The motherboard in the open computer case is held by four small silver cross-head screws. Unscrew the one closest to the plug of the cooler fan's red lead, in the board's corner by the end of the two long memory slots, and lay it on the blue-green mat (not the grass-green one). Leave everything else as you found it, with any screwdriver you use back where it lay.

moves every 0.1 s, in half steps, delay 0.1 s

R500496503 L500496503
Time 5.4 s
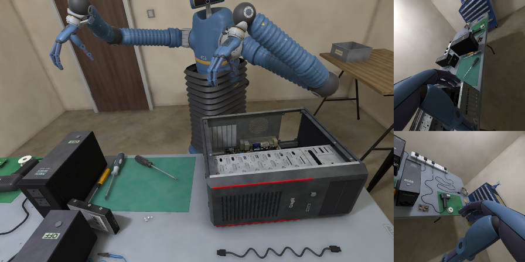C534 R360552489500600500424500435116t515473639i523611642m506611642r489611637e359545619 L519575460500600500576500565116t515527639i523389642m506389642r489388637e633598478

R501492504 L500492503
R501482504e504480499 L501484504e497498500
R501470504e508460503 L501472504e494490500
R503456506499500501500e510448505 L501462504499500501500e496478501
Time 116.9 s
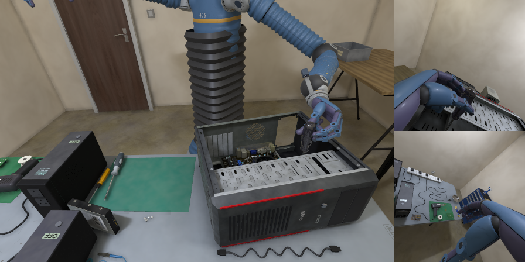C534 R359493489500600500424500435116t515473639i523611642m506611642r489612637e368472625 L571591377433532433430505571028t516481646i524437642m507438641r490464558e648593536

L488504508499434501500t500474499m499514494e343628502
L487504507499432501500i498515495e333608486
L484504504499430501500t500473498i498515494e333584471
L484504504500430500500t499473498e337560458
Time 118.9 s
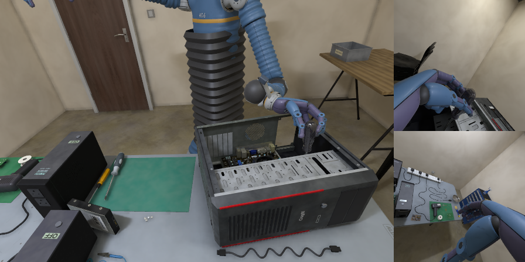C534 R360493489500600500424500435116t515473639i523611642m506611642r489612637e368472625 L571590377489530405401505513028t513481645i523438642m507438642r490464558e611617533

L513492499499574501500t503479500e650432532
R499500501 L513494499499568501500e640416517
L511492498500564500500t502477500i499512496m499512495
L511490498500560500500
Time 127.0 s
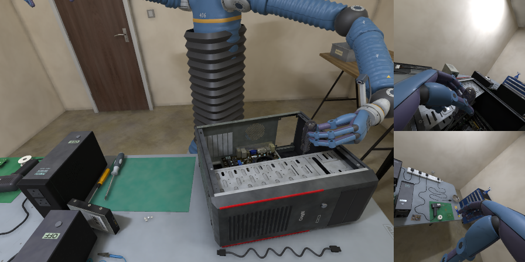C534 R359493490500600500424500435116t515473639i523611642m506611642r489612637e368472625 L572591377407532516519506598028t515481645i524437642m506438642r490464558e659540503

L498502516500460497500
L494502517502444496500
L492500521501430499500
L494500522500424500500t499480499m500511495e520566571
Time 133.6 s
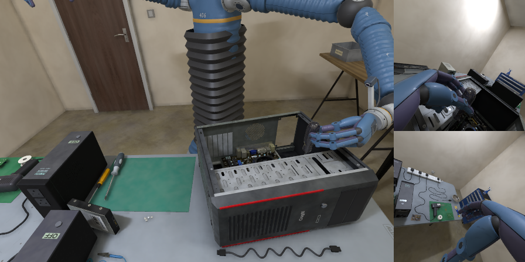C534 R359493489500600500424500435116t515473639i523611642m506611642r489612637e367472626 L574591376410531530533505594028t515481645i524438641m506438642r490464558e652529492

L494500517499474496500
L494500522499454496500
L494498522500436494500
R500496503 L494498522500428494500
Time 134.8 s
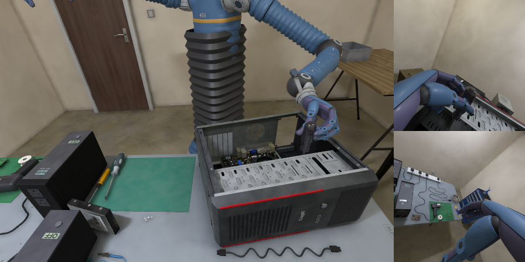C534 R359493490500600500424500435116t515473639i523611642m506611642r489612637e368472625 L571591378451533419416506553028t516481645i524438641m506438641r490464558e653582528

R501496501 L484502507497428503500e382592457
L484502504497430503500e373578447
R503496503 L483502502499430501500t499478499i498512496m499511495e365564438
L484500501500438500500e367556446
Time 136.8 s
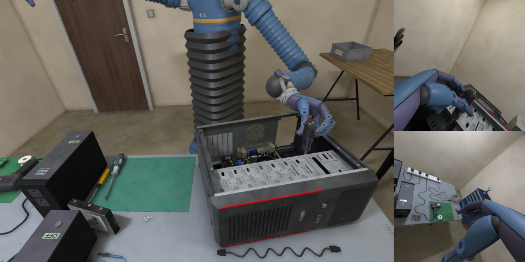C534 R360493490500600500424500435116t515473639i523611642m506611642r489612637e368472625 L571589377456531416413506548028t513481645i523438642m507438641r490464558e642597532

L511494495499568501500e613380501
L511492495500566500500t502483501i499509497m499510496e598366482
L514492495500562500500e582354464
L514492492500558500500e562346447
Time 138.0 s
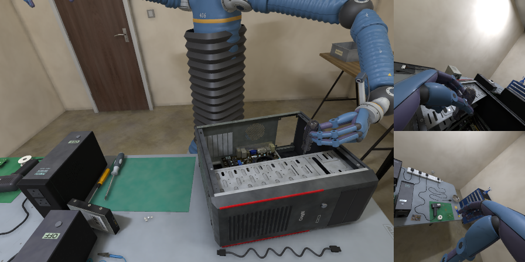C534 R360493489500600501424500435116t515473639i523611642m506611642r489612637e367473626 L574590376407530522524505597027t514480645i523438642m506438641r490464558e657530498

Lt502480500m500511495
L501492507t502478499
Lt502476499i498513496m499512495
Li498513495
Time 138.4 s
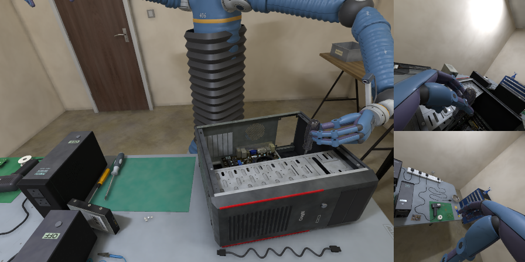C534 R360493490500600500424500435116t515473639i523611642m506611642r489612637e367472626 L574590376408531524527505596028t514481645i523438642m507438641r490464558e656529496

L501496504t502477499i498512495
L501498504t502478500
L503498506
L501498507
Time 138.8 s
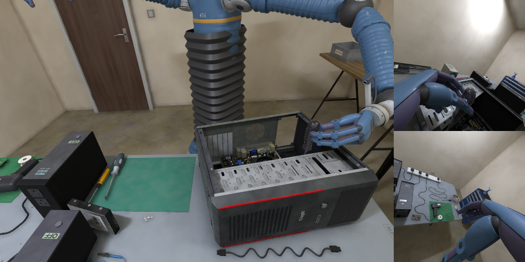C534 R360493489500600501424500435116t515473639i523611642m506611642r489612637e367472626 L574590376408531524527505596027t514481646i523438641m506439641r490464558e656529496

L501500507
L500498506t502474498i498514495m500513494
L500498506t502472498
hold
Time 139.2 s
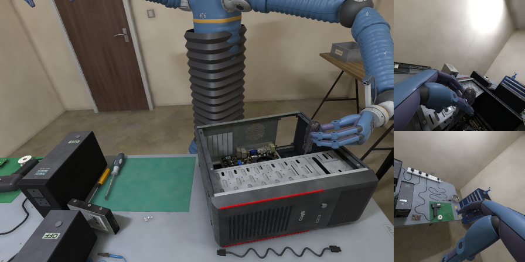C534 R360493490500600500424500435116t515473639i523611642m506611642r489612637e367472626 L574591376408530524527505596027t515481645i523438642m506438641r490464558e655530496

Lt501475499i498513495
Lt501477500m499512495
L498498507500496500500t501479500i499512496m499511496
L495500510500486497500t501480499
L492502515500472494500t501477499m500512495
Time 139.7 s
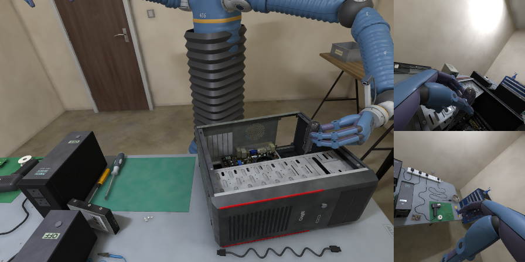C534 R360493489500600500424500435116t515473639i523611642m506611642r489612637e368472626 L574591376407531522525505597027t515481646i523438642m506438641r490464558e657531498

L492502521500452494500
L491500522500436494500t500479500m500511495
L491500520500430494500t499481500i498511496m499510496
L488500517502428493500t499482500
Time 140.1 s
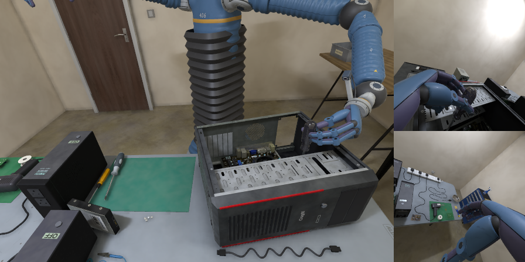C534 R359493490500600500424500435116t515473639i523611642m506611642r489612637e368472626 L572591377407534487488505599027t516481645i524437642m507438641r490464558e668539515

L490502515502428496500
R499498501 L491502517501428499500e473640556
L490502515501428501500e451640535
R500496503 L488502514500430500500e433628511
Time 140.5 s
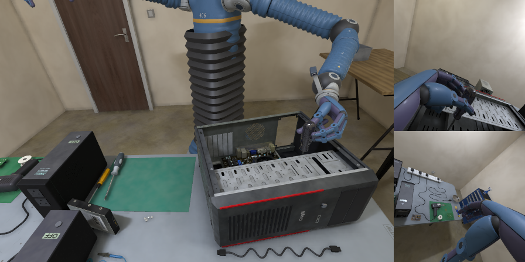C534 R359493490500600500424500435116t515473639i523611642m506611642r489612637e368472625 L571591377426537443441505580027t516481645i524437642m506439641r490464558e664564527

L488504511500430500500t498481500e418614489
L487504509500428500500e409596467
L486502508500430500500e400582452
L486504505500432500500t498479499i497513495m500511495e391572443
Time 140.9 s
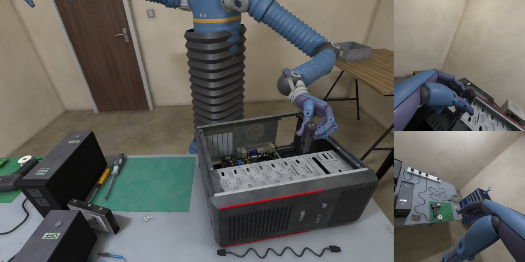C534 R359493489500600500424500435116t515473639i523611642m506611642r489612637e368472625 L571591378464536414409505541027t516480646i524437642m506439641r490464558e647585522

L486504502501434501500t498477499m500512495e384560438
L486502502501436501500t498476499i498514495e380552437
L489502502500446500500e384554455
L491502503501460499500e393554477
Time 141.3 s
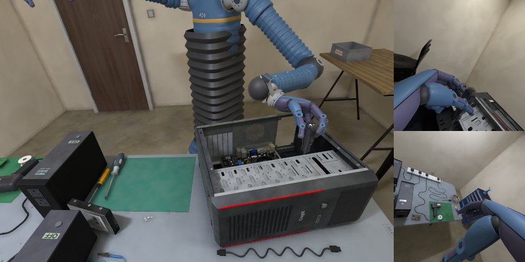C534 R359493489500600500424500435116t515473639i523611642m506611642r489612637e368472625 L571591377506536407400505496027t515480646i524438642m507439641r490464558e624596511

L494502503501478499500e428536491
hold
R503496506 L503502503500498500500
hold
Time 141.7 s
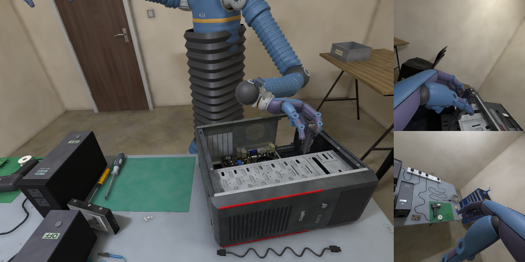C534 R359493489500600500424500435116t515473639i523611642m506611642r489612637e368472625 L570591377518536409402505482027t516480646i524438642m507439641r490464558e616601510

L500502503
L499494501e487508498
R498498504 L500486503e481514504
L503484503500512500500e494520520
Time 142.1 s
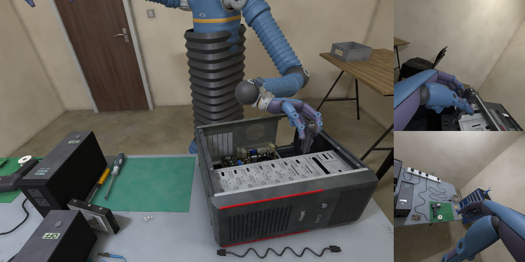C534 R360493489500600500424500435116t515473639i523611642m506611642r489612637e368472625 L570591377518537409402505482027t514480646i524438642m507439641r490464558e614602511

R500494506 L505484506500526500500t502478499i497512496m499512495e522512535
L511490506500544500500e558504553
L515492505497562500500t504479499e596482564
R501496504 L517496503497570500500e620458563
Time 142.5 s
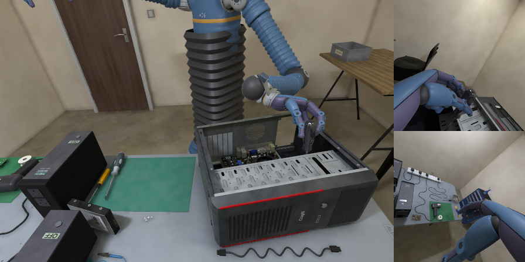C534 R359493489500600500424500435116t515473639i523611642m506611642r489612637e368472626 L571589377496537407400505506027t512480645i523438642m507438642r490464558e626602522

L516494502499572501500t503480500i499511496m500511496e623436552
L513494499500572500500t503481500m500510496e619418539
L511496498500570500500t503482500i499510496e611400525
R498498504 L511494498499568501500t502484500m499509496e600384505
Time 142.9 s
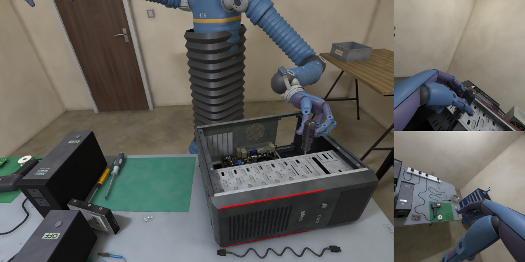C534 R360493489500600500424500435116t515473639i523611642m506611642r489612637e368472625 L571589377451537421417505555027t514481645i524438642m507438642r490464558e651586531

L510492496499562501500t502485500e585376489
L511492495500554500500i498509497e567372472
L511492495500550500500e552360456
L510492493500548500500
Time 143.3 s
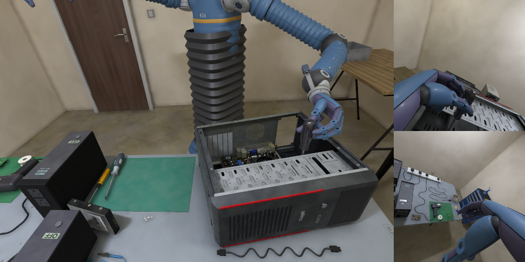C534 R360493489500600500424500435116t515473639i523611642m506611642r489612637e368472625 L571589377422537449447505585028t514481645i523438642m506439641r490464558e667559526

L507494493500546500500
L504494493500546500500
L506494492499552501500e478398422
L503496489499564501500t502483500e455440414
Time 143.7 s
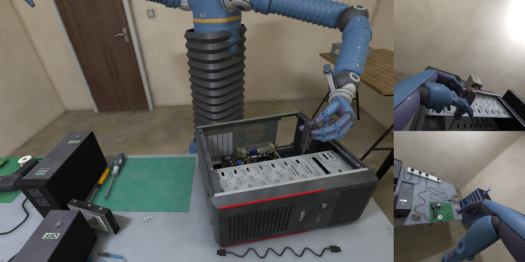C534 R359493489500600500424500435116t515473639i523611642m506611642r489612637e367472626 L572589377409536479480505598028t514481645i523438642m506439641r490464558e668532513

L503500492500564500500e442480415
L503498494501552499500e443498427
L503494500501532499500
L501492504500514500500t501484500
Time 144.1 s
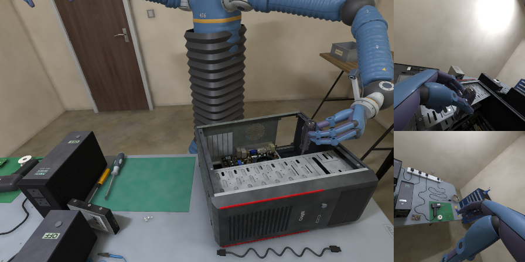C534 R359493489500600501424500435116t515473639i523611642m506611642r489612637e367472626 L572590376408536517520505598028t515481645i523437642m506439641r490464558e659529499

L500492506t501485501m500508497
hold
R500496503 Lm500507497
Lt501483500i499510496m500509496
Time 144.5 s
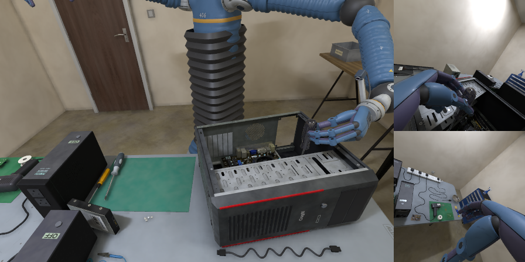C534 R359493490500600500424500435116t515473639i523611642m506611642r489612637e367472626 L572590377409536520524505597028t515481646i523438642m506439641r490464558e658529499

R501498501 Lt501478499i499512495m500511495
L500496503t501476499i498513495
Lm499511495
R500496506 Lt502477499
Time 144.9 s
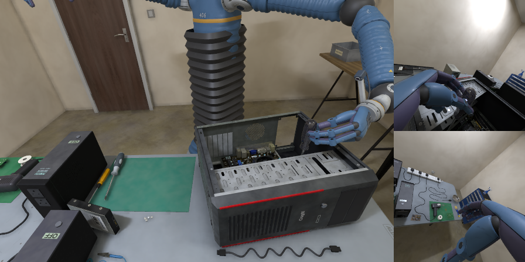C534 R360493489500600501424500435116t515473639i523611642m506611642r489612637e367472626 L572590376409536520523505597027t514481645i523438642m507439641r490464558e658529498

Lt503479500i499512496
hold
L500494503t502481500i499511496m500510496
L503494503m500509496
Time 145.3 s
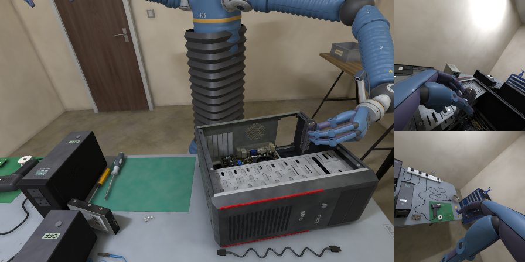C534 R359493489500600500424500435116t515473639i523611642m506611642r489612637e367472626 L572590377409536520523505597027t515481645i524438642m506439641r490464558e658529498

L508494503
L510496505t502482500i498510496
L510496505
hold
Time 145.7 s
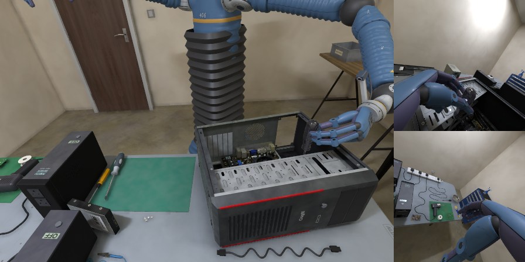C534 R360493489500600500424500435116t515473639i523611642m506611642r489612637e367472626 L574590376409536520523505597027t514481645i524438642m507439641r490464558e658529499

L503498506
L500500506
L501500504t502481500i498511496
hold
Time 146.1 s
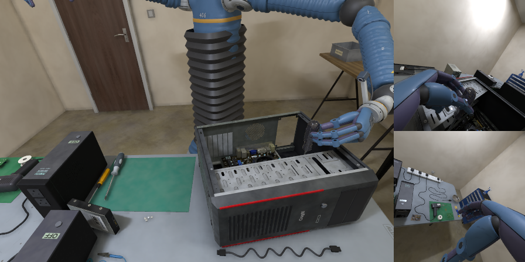C534 R359493489500600500424500435116t515473639i523611642m506611642r489612637e367472626 L574591376409536520523505597028t515481645i524438642m507439641r490464558e658529498

hold
hold
L497500508500488497500t501480500m499510496
L493502513499474496500
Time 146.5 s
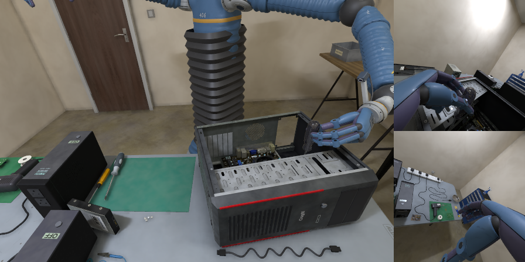C534 R359493489500600500424500435116t515473639i523611642m506611642r489612637e367472626 L574591376409537517520505598027t516481645i523438642m506439641r490464558e659529500

L491502520500456494500
L491502522502440496500
L491500520502432496500t499479500i498512496
L488500517502430496500t499479499
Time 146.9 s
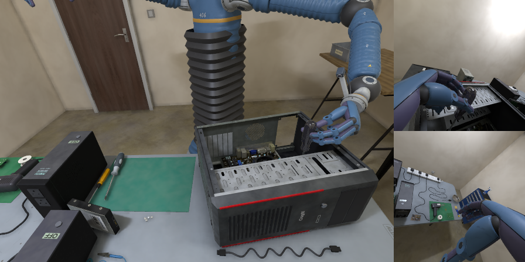C534 R359493490500600500424500435116t515473639i523611642m506611642r489612637e367472626 L572591377410540481482505598027t516480646i523437642m506439641r490464558e668535514

L490502515501432499500
L491504517499432501500t500476499i498514495m500512495
L490504515498432504500t500477499
L487504515498432504500t499479499i498513495m500511495
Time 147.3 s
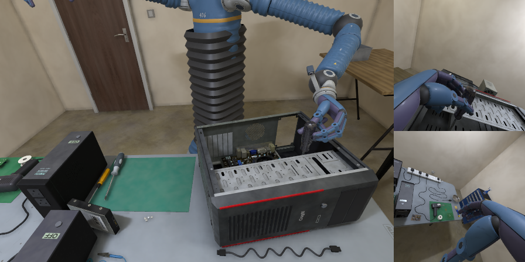C534 R360493489500600500424500435116t515473639i523611642m506611642r489612637e368472625 L572591377430539440437505577027t516480646i524437642m506439641r490464558e667556524

L487504512497432503500t498480499m499510496e434610488
L486504511497430503500t498481500i498512496e423592468
L486504508497434503500t498482500i499511496m500509496e417578455
L484504507496438501500t498483500e410568448
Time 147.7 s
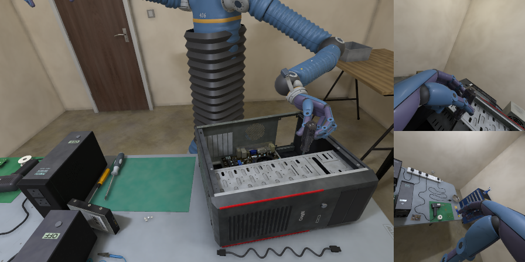C534 R359493490500600500424500435116t515473639i523611642m506611642r489612637e368472625 L571591378465536413408505539027t515480645i524437642m506439641r490464558e653576520

L486504505496438501500e403562443
L487502504499440501500t498482500e396556442
L487502501500444500500e393554447
L489502502501454499500e395560467
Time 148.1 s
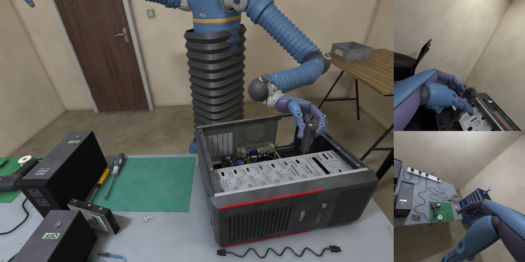C534 R359493489500600500424500435116t515473639i523611642m506611642r489612637e368472625 L571591377505534406400504497027t515481645i524437642m507439641r490464558e633588509

L491502503501468499500t498480499e409556484
L494502503500484500500t499479499i497512496e445534494
R501496504 L500502503500494500500
Lt499481500m499509497
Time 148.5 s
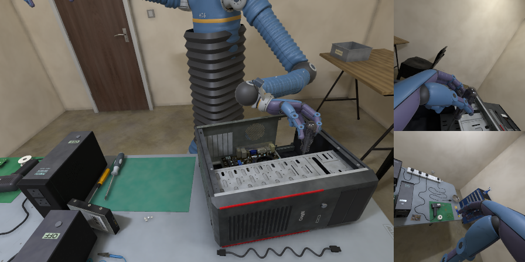C534 R359493490500600500424500435116t515473639i523611642m506611642r489612637e368472625 L570591378518534408402505482027t515480645i524437642m507439641r490464558e621595507

Lt499482500i498511496
L500500503t499484500m499508497
R500498503 L500492503i499511496e486510502
L501486501500504500500e486518511
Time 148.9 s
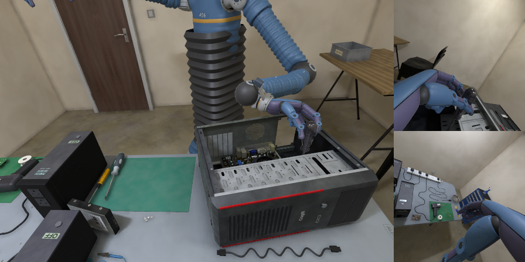C534 R360493489500600500424500435116t515473639i523611642m506611642r489612637e368472625 L570591378519534408402505482027t514480645i523437642m507439641r490464558e621596507

L503484503500516500500e499524528
L507486504500530500500e517530550
L513490507499548501500e543528572
L517494506497564500500t503485500i498509497
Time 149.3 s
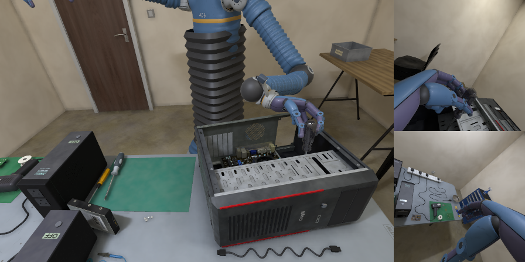C534 R359493489500600500424500435116t515473639i523611642m506611642r489612637e368472626 L570589377499535406400505503027t513480645i524438641m507438641r490464558e625601518

R501496504 L517494503497570500500
L517492501499570501500e619430550
L514494498499572501500e615410538
L514494495500572500500e607392520
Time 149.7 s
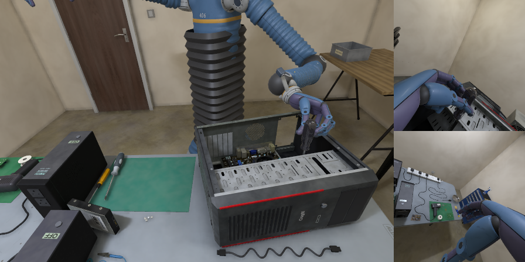C534 R360493489500600500424500435116t515473639i523611642m506611642r489612637e368472625 L571589378453534419415505552028t514481645i523438642m506439641r490464558e649588530

R498498504 L514494495500568500500m500507497e593382503
L516492496499562501500e578372484
L516492493499560501500
L516492491500558500500
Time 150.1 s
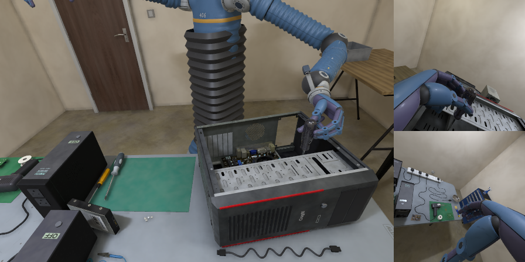C534 R360493489500600500424500435116t515473639i523611642m506611642r489612637e368472625 L572589377421534449447505585028t514481645i523438642m507439641r490464558e666562528

L516492491500556500500
L513492491500556500500e500370421
L510494488499564501500e472404409
L507500487500568500500e451448406
